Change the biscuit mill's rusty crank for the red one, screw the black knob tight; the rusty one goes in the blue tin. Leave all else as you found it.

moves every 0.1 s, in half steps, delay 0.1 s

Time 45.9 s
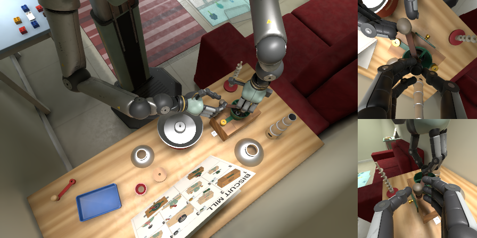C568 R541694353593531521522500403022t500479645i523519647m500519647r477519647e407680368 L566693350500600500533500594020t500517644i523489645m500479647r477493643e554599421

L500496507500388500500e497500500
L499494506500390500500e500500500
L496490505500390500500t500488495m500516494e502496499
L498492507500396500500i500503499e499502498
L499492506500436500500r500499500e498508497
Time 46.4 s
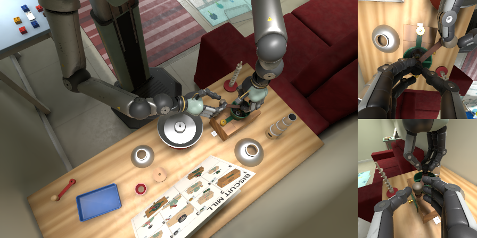C568 R541694353593531521522500403022t500479645i523519647m500519647r477519647e407680368 L566692351500600500434500575020t500517644i523489645m500479647r477492644e556598422

Lt500488496e496508495
L500500503500496500500
hold
Lt500487495i500504499m500517494r500501500
Rt500499500i500501500m500501500r500501500
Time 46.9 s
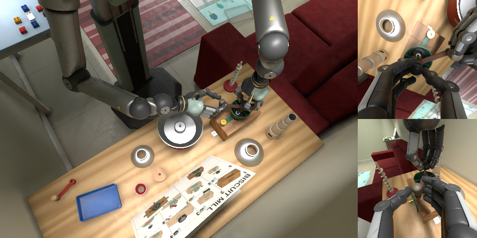C568 R542694353593531521522500403022t500479645i523519647m500519647r477519647e407679368 L566691351501600500415500553021t500518645i523489645m500479647r477491644e556599422

Rt500495500i500505500m500505500r500505500 L498494504
Rt500492500i500508500m500508500r500508500 L498488504t500488496i500503499m500516495
Rt500489500i500511500m500511500r500511500 L499480506t500489496
R500496503t500488500i500511500m500511500r500511500 L499472506r500499500
R498488501495498504500t500487500i500512500m500512500r500512500 L503466508t500490497i500502499m500515495
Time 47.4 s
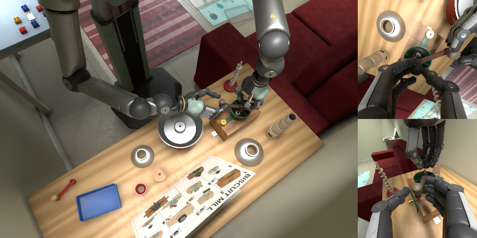C568 R542694353593531521522500403036t500473645i523526647m500526647r477526647e407679368 L566689351501600500415500553021t500518645i523489645m500479647r477492644e556598422

R496478501489496509500t500487500i500512500m500512500r500512500 L506464511497502500500e509470511
R494460502479494516500t500487500i500512500m500512500r500512500 L513468520494506495500t500491497r500499501e528464529
R494444502471490522500t500487500i500512500m500512500r500512500 L524472532491506492500e543470545
R497440502465486527500t500487500i500512500m500512500r500512500 L532478541490508490500t500491497m500514495e550476558
R500446503463482531500t500487500i500512500m500512500r500512500 L537486548487510487500t500492497i500501499r500499500e552482564
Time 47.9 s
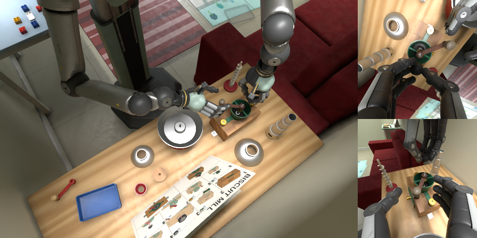C568 R540686352588544520528489405071t500455645i523544647m500544647r477544647e409675360 L569680354504600496417506556021t500518645i523489645m500479647r477491645e563590429

R508464501463480531500t500487499i500512499m500512499r500512499e572430419 L541486547486510485500i500501500m500512496
R520484503466478531500t500487499i500512499m500512499r500512499e577420423 L541488547487510487500t500493498
R525502503469476532500t500489500i500511500m500511500r500511500e582412429 L538488546489510486500t500492497m500514496
R528508501469476532500t500492500i500507500m500507500r500507500e586406441 L537488545489510486500t500491497i500502499m500514495
R528508501472474532500e591402455 L538488546489510486500e532504568
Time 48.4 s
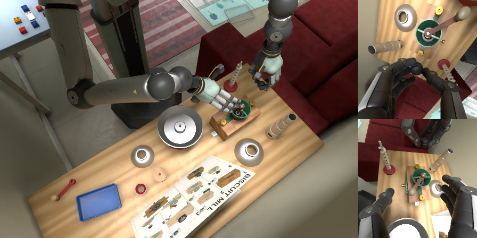C568 R543680353568572516551470420106t500438645i523562647m500562647r477562647e427656339 L580677366516597484425523562021t500518645i523489645m500479647r477490645e576585449

R527504502473472534500e597398468 L539486548488510484500
R521500501474470532500e598396483 L539488548488510484500
R518496501477470533500e594400498 L537488545489508486500
R517498502478468534500e597394511 L533490543491508485500
R516500501481468535500e595392525 L530490535492508486500
